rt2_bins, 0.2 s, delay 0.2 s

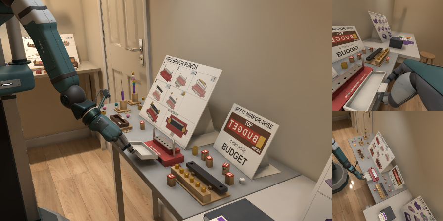R 557 405 54, 1 58 -82, 100 -3 -1, 12, tips 15 28 124, 16 65 125, 6 45 62. Base. Camera 1389 96 474, -83 45 -32, 48 88 -3

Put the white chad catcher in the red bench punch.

0 128 129 120 133 125 125 255 128 128 128 128 128 128 128 128 128 128 128 128
